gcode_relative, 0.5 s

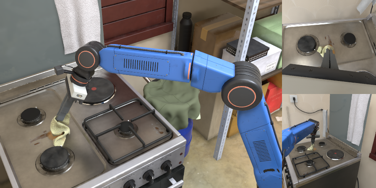R 826 568 925, 14 48 -87, 96 -28 0, 2. Camera -59 789 1732, 65 -42 -63, -54 -84 0

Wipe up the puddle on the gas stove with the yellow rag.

G91 G1 X2.4 Y0.4 Z-59.3 A0.0 B0.0 C0.0 S5.4
